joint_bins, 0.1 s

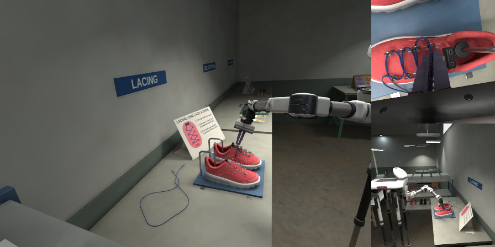R joints -38 104 102 101 104 87 22, 809 -13 158, 29 37 -88, 95 1 32, 4. Torso joints 676. Base. Camera 659 1025 639, 40 -86 -32, -92 -39 -9

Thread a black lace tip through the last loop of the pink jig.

128 128 128 128 128 128 128 0 128 128 128 128
